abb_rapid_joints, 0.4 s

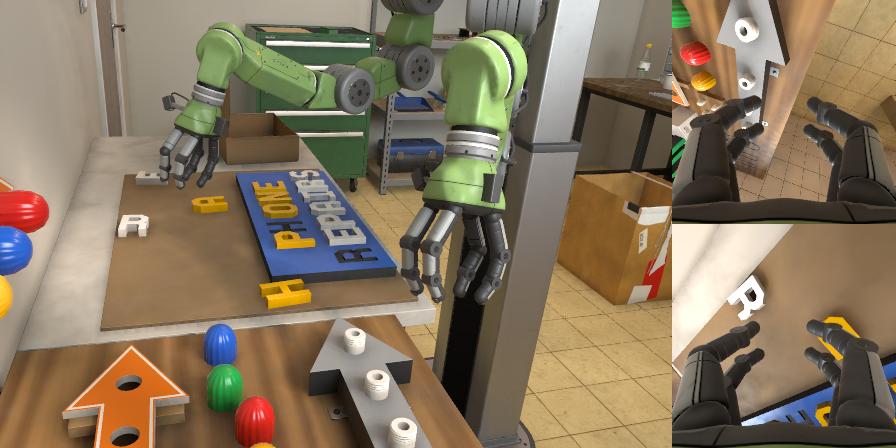R joints -22 0 64 50 138 117 -70, 587 -9 912, 31 7 -95, -58 -78 -25, 51, tips 18 -34 146, 18 33 146, -18 33 146, -18 -33 146. L joints 58 -23 70 84 124 141 81, 305 561 962, 18 31 -93, -95 -20 -25, 50, tips 18 33 147, 18 -33 147, -18 -33 147, -18 33 146. Torso joints 683. Base. Camera 610 1105 1292, -26 -88 -39, -96 26 6
T_ROB_R: MoveAbsJ [-21.5,-0.4,64.1,50.4,138.0,117.2,-70.4], vmax, fine, tool0;
T_ROB_R: g_MoveTo 51.2;
T_ROB_R: Set_thumb [18.4,-34.0,146.3];
T_ROB_R: Set_index [18.4,33.2,146.3];
T_ROB_R: Set_middle [-18.4,33.2,146.4];
T_ROB_R: Set_ring [-18.4,-33.0,146.4];
T_ROB_L: MoveAbsJ [57.8,-23.4,69.9,84.2,124.4,141.1,81.1], vmax, fine, tool0;
T_ROB_L: g_MoveTo 50.1;
T_ROB_L: Set_thumb [18.4,32.9,146.8];
T_ROB_L: Set_index [18.4,-33.2,146.6];
T_ROB_L: Set_middle [-18.4,-32.7,146.6];
T_ROB_L: Set_ring [-18.4,32.9,146.4];
Set_torso [683.3];
Set_base [0.0,0.0,0.0];

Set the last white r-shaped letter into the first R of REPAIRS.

T_ROB_R: MoveAbsJ [-22.5,22.6,47.6,33.7,140.7,99.8,-88.0], vmax, fine, tool0;
T_ROB_R: g_MoveTo 53.0;
T_ROB_R: Set_thumb [18.4,-34.7,146.4];
T_ROB_R: Set_index [18.4,34.8,146.4];
T_ROB_R: Set_middle [-18.4,34.2,146.2];
T_ROB_R: Set_ring [-18.4,-34.3,146.2];
T_ROB_L: MoveAbsJ [57.9,-23.4,69.9,84.3,124.4,141.2,81.1], vmax, fine, tool0;
T_ROB_L: g_MoveTo 50.6;
T_ROB_L: Set_thumb [18.4,33.0,146.8];
T_ROB_L: Set_index [18.4,-33.7,146.5];
T_ROB_L: Set_middle [-18.4,-33.0,146.7];
T_ROB_L: Set_ring [-18.4,32.7,146.9];
